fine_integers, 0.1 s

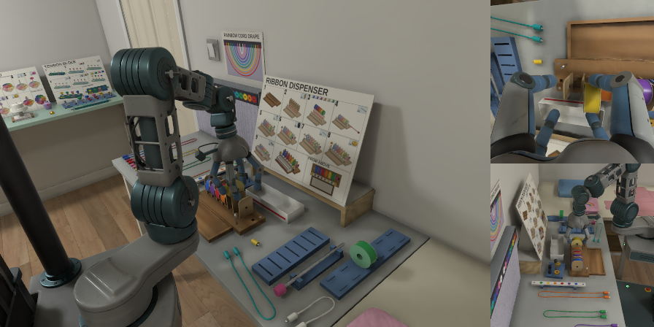R 434 214 107, 5 -20 -98, 54 83 -14, 82, tips 0 -49 157, 52 0 157, 0 51 157, -49 0 157. Base. Camera 157 -544 605, 33 82 -46, 91 -41 -9
43361,21370,10692,8451,29081,-2695,8172,0,-4949,15744,5185,0,15743,0,5123,15708,-4871,0,15744,0,0,0

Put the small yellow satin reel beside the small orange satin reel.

43292,21057,8028,8579,29524,-1728,7911,0,-5040,15746,4886,0,15721,0,4855,15666,-4946,0,15744,13,3,4
